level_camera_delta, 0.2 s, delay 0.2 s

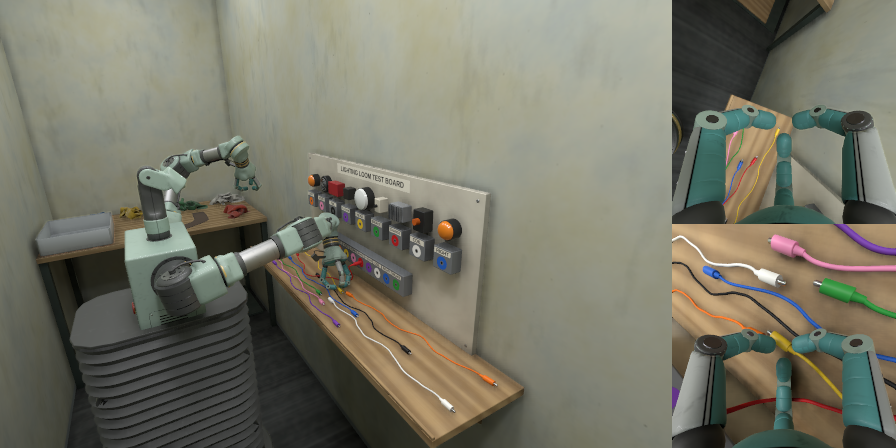R -8 629 1183, 17 82 -54, -24 57 79, 22, tips 0 -19 133, 17 9 132, -17 9 133. L -393 355 1635, 1 81 58, 1 -58 81, 21, tips 0 19 133, 16 -9 133, -16 -9 133. Base. Camera 640, -1 31 95, 100 4 0

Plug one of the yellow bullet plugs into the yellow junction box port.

R499505501497500499499t500500500i500501500m500501500 L500499499500500500501t500500500i500500500m500500500 B500500500
